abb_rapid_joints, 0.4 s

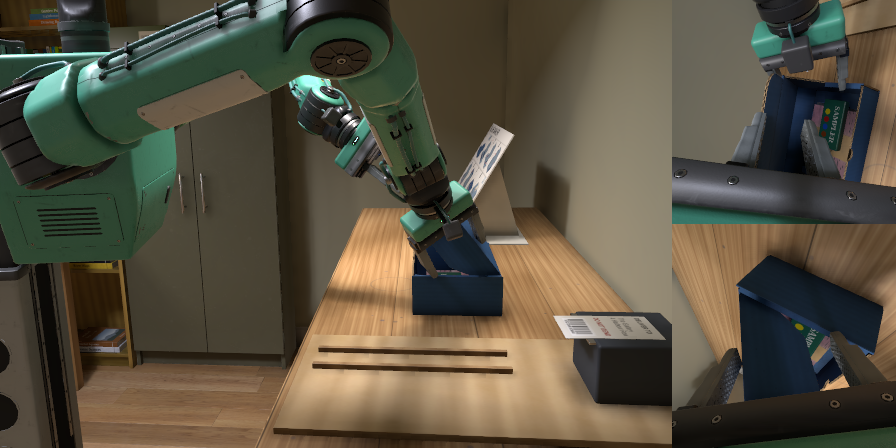R joints 110 26 -127 105 -108 26 -13, 633 -20 108, 41 47 -78, -84 -14 -52, 90. L joints 120 38 -124 130 33 -42 15, 561 54 229, 68 -48 -55, -58 11 -81, 36. Torso joints 634. Base. Camera 382 -1048 392, 5 98 -21, 100 -6 -3
T_ROB_R: MoveAbsJ [110.0,26.1,-127.1,105.2,-108.4,25.7,-12.8], vmax, fine, tool0;
T_ROB_R: g_MoveTo 89.8;
T_ROB_L: MoveAbsJ [120.3,38.4,-123.5,130.4,33.4,-42.2,15.2], vmax, fine, tool0;
T_ROB_L: g_MoveTo 36.2;
Set_torso [634.2];
Set_base [0.0,0.0,0.0];

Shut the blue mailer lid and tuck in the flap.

T_ROB_R: MoveAbsJ [108.5,26.1,-127.0,105.0,-112.2,26.0,-10.5], vmax, fine, tool0;
T_ROB_R: g_MoveTo 92.3;
T_ROB_L: MoveAbsJ [125.8,31.6,-127.7,121.3,55.8,-32.5,5.4], vmax, fine, tool0;
T_ROB_L: g_MoveTo 27.3;
Set_torso [632.8];
Set_base [0.0,-0.1,0.0];
